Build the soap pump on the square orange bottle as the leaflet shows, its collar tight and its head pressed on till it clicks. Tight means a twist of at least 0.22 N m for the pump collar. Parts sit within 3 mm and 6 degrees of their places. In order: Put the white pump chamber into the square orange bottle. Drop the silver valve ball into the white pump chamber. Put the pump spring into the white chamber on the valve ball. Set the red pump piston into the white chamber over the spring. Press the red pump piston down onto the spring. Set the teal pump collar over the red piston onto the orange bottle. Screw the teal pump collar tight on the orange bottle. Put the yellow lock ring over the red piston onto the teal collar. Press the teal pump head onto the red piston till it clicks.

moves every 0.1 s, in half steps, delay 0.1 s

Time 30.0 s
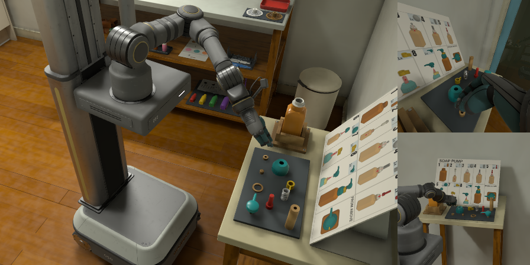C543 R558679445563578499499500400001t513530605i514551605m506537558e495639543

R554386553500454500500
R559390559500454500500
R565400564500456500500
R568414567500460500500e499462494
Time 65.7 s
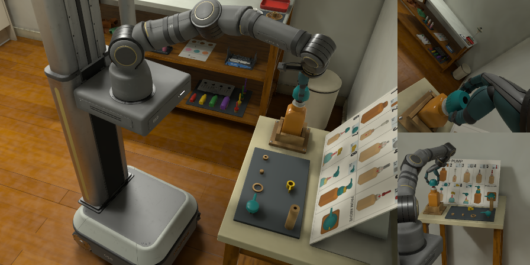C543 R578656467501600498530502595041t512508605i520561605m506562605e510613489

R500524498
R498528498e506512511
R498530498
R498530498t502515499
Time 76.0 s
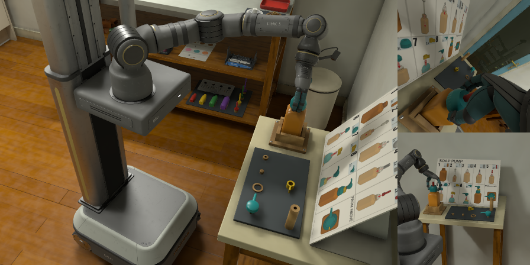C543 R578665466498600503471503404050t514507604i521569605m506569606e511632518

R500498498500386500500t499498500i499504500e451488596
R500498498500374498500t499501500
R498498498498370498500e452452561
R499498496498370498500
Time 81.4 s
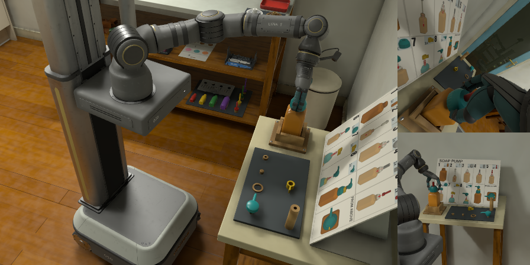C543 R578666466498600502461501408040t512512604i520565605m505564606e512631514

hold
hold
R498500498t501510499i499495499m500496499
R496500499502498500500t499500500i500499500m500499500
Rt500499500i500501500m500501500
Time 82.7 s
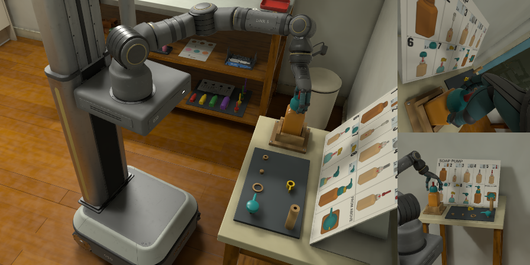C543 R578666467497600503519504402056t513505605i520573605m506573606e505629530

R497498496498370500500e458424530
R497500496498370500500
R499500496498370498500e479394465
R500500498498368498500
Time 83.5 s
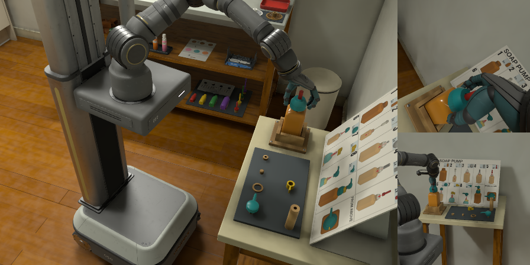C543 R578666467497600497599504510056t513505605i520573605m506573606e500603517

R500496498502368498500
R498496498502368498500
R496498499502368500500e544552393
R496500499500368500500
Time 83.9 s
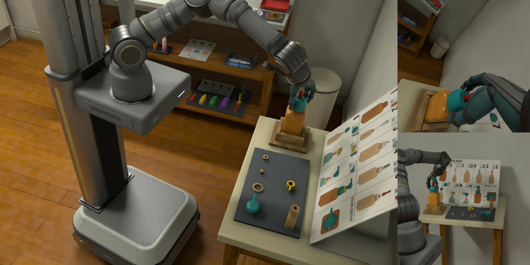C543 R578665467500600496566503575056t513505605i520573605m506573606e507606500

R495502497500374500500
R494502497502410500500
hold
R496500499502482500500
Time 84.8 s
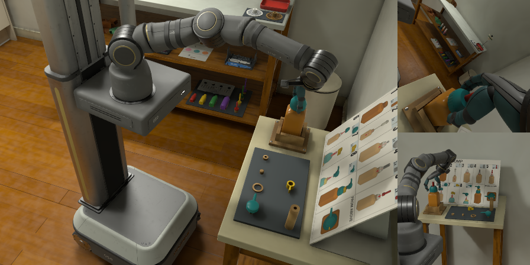C543 R578666467502600497513502599055t513505605i520573605m506573606e511617485

Rt500505500i500495500m500495500
Rt500504500i500495500m500494500
Rt500504500i500495500m500494500
Rt500499500i500495500m500494500
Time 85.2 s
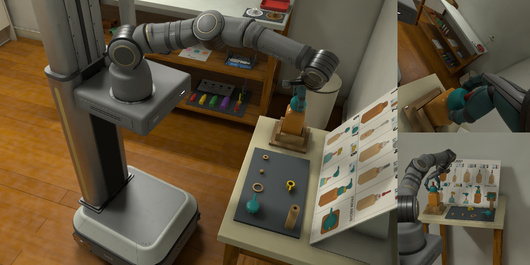C543 R578666467502600497510502599044t513510605i520566605m505566606e511618484

Rt500504500i500499500m500498499
Rt500512498i499497499m500496498
R500498498500504500500t501520497i499494499m500494498
R500498498500514500500t501519497i499493499m500492498
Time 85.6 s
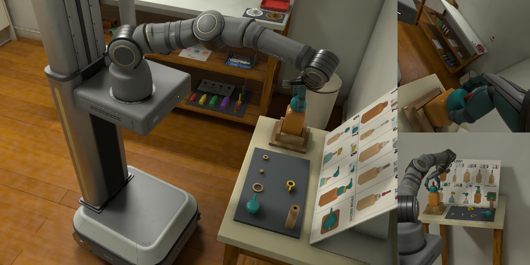C543 R578666467502600497511502599042t513511604i520565605m506565605e511618484

R500498500500548500500t501519497i499490499m500489498e495462549
R500498500500586500500t501518497m499489497
R500498498500616500500e470426605
R498500498500630500500
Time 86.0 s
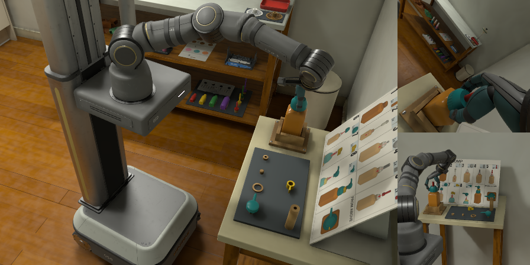C543 R578666467501600497539502592041t513512604i520564605m505565605e509610494

R497500496500634500500e457444611
R497500496500634500500
R495500495500634500500e457480609
R495500495500634500500
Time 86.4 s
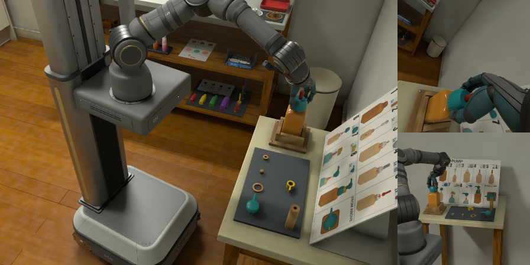C543 R578666467498600497592503540040t513512604i520564605m505565605e502602512

R497500494500634500500e471532609
R497500496498634500500
R497500496498634500500
R499500496498628498500e506606574
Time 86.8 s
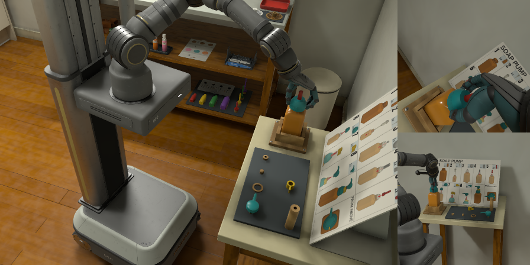C543 R578666467496600500594503466040t513512604i520564605m505565605e498609529

R500500498496592499500
R500500498496552501500
R500500498498520500500
hold
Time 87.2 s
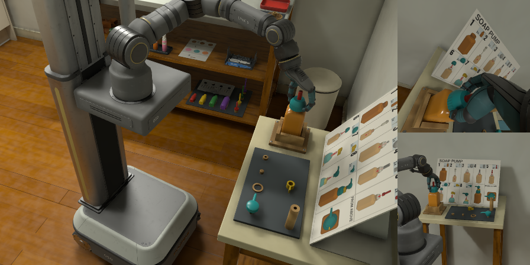C543 R578666466497600500567502425040t513512605i520564605m505565605e499620534

hold
hold
R498500498502510502500t502523495i499489498m500488497
R495502497502520502500t502524495
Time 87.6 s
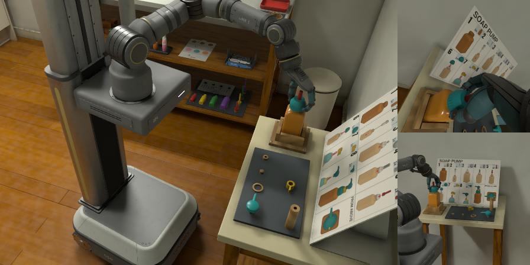C543 R578666466497600500565502424040t513512604i520564605m505565605e499620534

R495502497502528502500i499488498
R497502496500530500500
R498502498500530500500
R498502498500530500500
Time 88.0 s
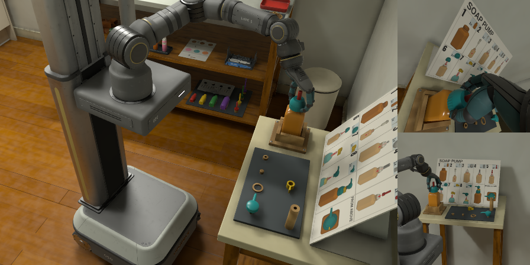C543 R578666466497600501552502415040t513512605i520564605m505565605e501624534

R498502498500532500500
R498502498500532500500
R497502496500532500500
R497502496500532502500
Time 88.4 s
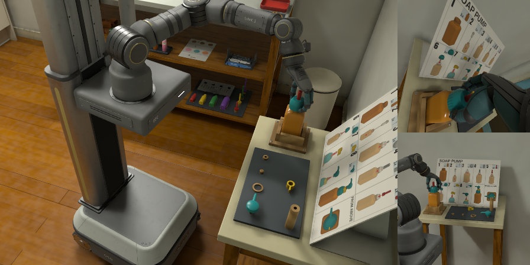C543 R578666466497600501536502407040t512512604i521564605m505565605e502627533

R497502496502532502500
R498502498502532500500e516518484
R498502498502532500500t506524495
R498502498500532500500
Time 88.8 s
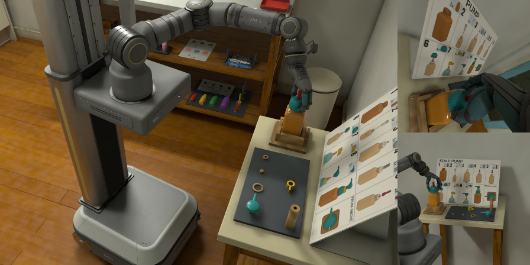C543 R578666466498600502520502402040t509512604i521563605m506565605e504629531

R498502498500534500500
R496502499500532502500t509524495i497489498
R496502499500528502500
R496502499502520502500t511524495
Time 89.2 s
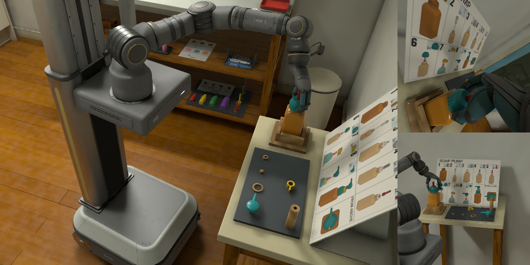C543 R578666466498600502503502400039t508513604i522563605m506565606e506631528

R500498498500498500500
Rt513524494m499487496
hold
Rt514524494i496488497
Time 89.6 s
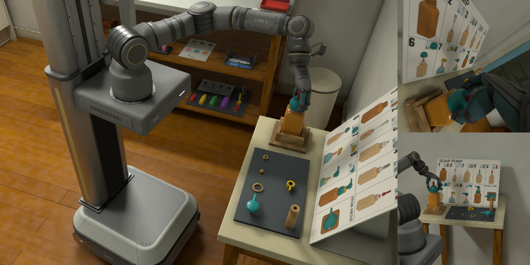C543 R578666466498600501505502400039t509513604i522564605m505565606e506630528

hold
Rt511521496i497490498m500489497
Rt505509499i499496499m500495499
R498500498500500500500t499500500i501500500m500501500
Rt500499500i500501500
Rt501499500i500502500m500501500
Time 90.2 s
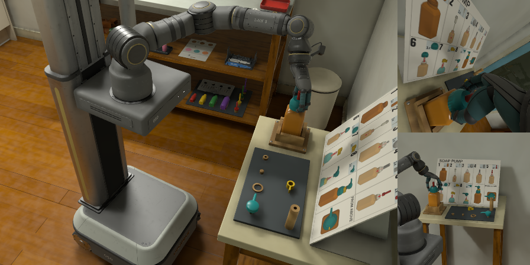C543 R578666466498600501506502400042t508511604i522565605m505567606e506630528

Rt501498500i500502500m500502500
Rt501496500i500505500m500504500
Rt502491500i499510500m500509500
Rt503493500m500507500
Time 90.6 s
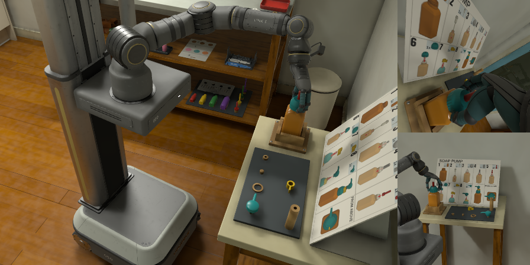C543 R578666466498600501506502400049t509508604i522569605m505570606e506630528

Rt503496500i499505500
Ri499501500
Rt501500500
hold
R498490498t501497500i500504500m500504499
R498472498t501495500i500505500m500505499
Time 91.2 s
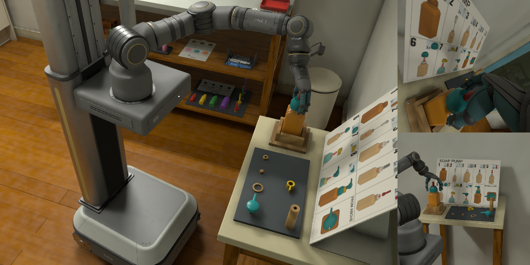C543 R578666466498600501506502400061t512502604i520576605m505576606e506630528

R498456498502498498500m500504500
R500454498501492494500t500498500
R500458498501484490500
R498464498502476484500
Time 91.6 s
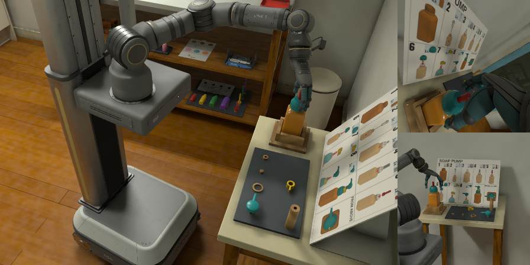C543 R578660466499600502508502400070t513498604i520580605m506581605e505627529

R496466499503470479500e470476534
R496468499503468475500
R495468497503466475500
R495470497505468477500
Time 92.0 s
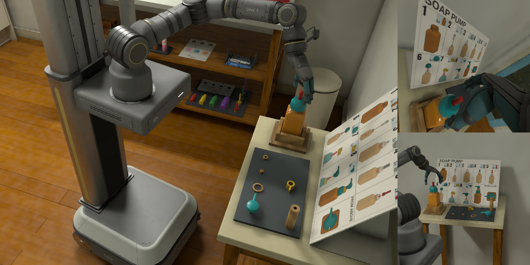C543 R578655467510599504524501403070t513498604i520580605m506581605e500622534

R495472497505470479500
R495476497506476483500
R498480498503482490500
hold
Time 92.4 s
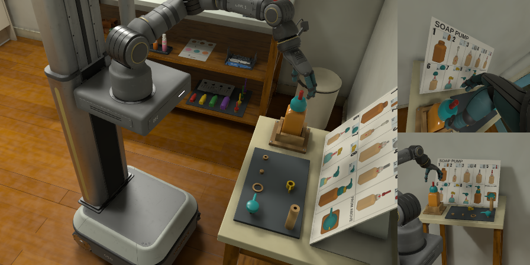C543 R577650467521597509540500408070t513498604i520580605m506581605e496615536

R500494498502496498500
hold
hold
hold
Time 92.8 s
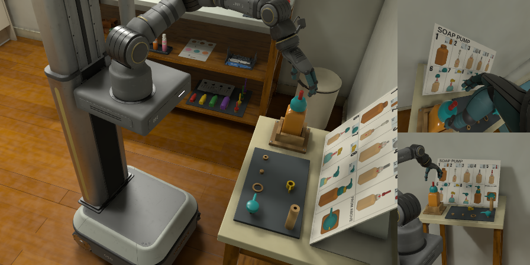C543 R577649467522597511543500410070t513498604i520580605m506581605e495614536

hold
Rt500498500i498502500m499491498
Rt500495500i496505500m498473490
Rt500493500i494507499m499460470
Rt500494499i495506498m501468465
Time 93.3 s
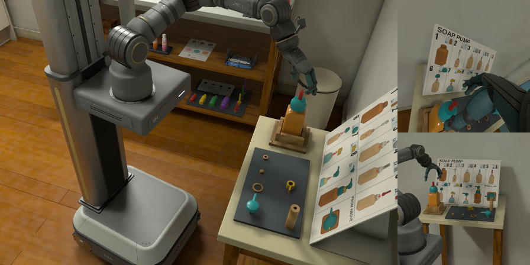C543 R577649467522597511543501410064t513493604i516586605m504552593e495614536

Rm501485473
Rm501496488
Ri499502499m500498494
Rm500499495
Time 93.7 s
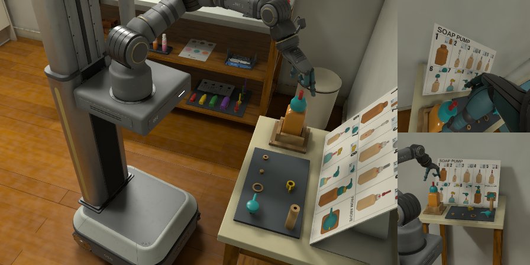C543 R577649467522597511543500410059t513490603i513586605m505537566e495614536

hold
hold
hold
hold
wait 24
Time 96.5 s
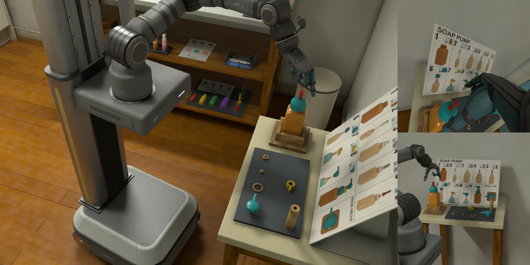C543 R577649467522597511543500410060t513490603i513588604m505536562e495614536

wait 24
R494484485501498496500t500508501i500497501
R487470467503498494500t500513501i500491501
R475478433506496487500t500508501i500488501
R464500404508494485500t500506500i500491500e506456457
R457526383509492481500i500500499e512452442
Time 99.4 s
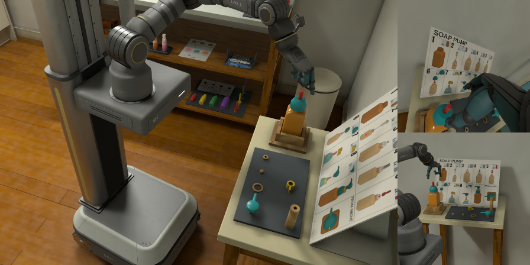C543 R575646461526596513544500410044t513500605i513576607m505536562e495609532

R454546375511492478500t500512500i500498500m500500499e516452425
R454560375511492476500t500503500i500499499m500501500e520452408
R457570377513492474500t500506500i500494500m500500499e526464395
R459576380513490474500t500497500i500502499m500500501e535484386
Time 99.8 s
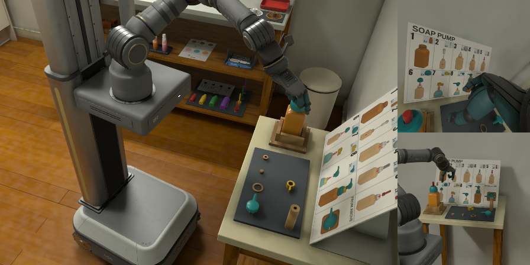C543 R569653441536591521548501413035t513507605i513574606m505537562e499601518

R462582384513490476500i500501500e542506379
R464586388513490476500e543528375
R469592393511492478500e543548375
R477600404509494481500e538564382
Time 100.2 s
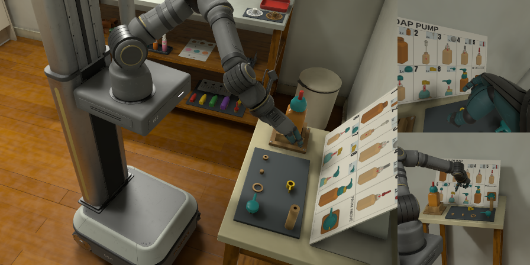C543 R563667423547583530554501416038t513505605i513574606m505536563e506604498

R485604417508496485500e532574393
R496594444
R504576469503498495500
R507546489
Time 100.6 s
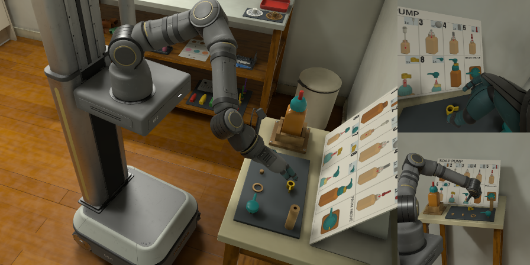C543 R561683410552578535556500417038t513505605i513574606m505536563e510615484

hold
R502508500
hold
hold
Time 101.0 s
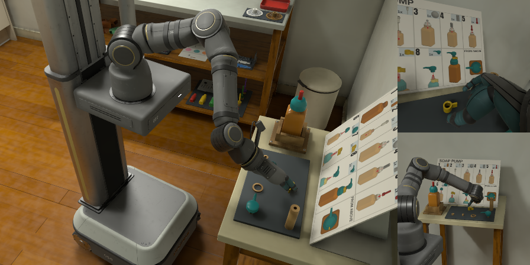C543 R562687410552578536556500417038t513505605i513574606m505536563e511617482

hold
R506510503t500505500i500496500
R513520508
R520530511i500496500
